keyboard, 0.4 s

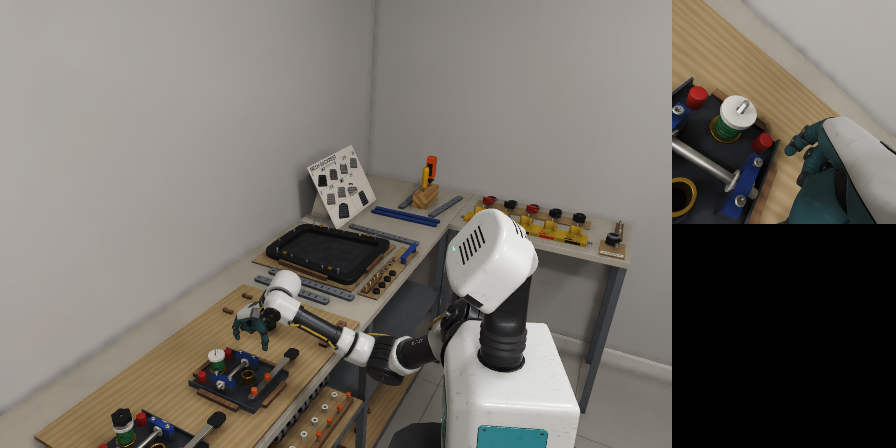R -214 885 1150, 0 100 0, -88 0 48, 51, tips 15 2 124, 16 94 125, 6 43 74, -10 40 66, -21 39 60. Base. Camera 1773, 1 42 91, 100 -2 0

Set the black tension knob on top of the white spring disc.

> d6 f2 w42 e2 x15 thumb 0 8 0 index 0 -6 0 middle 0 1 0 ring 0 1 0 little 0 -1 0
